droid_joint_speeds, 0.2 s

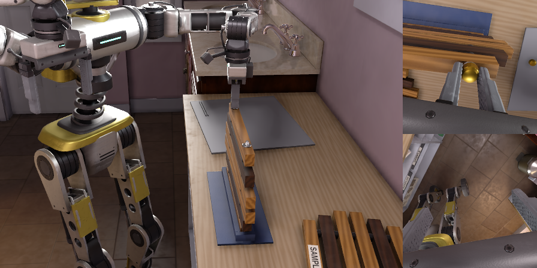R joints -7 123 29 111 -52 94 -147, 336 -322 438, 0 0 -100, 0 -100 0, 110. L joints 87 51 -79 115 -88 99 -79, 393 194 274, 0 0 -100, -60 80 0, 22. Torso joints 469. Base. Camera 1054 -799 778, -55 70 -46, 78 62 1

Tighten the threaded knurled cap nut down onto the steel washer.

[0.00, 0.00, 0.00, 0.00, 0.00, 0.00, 0.00, 0.00, -0.07, 0.01, 0.08, 0.00, 0.00, 0.03, -2.10, 1.00, 0.000, 0.000, 0.000, 0.00]
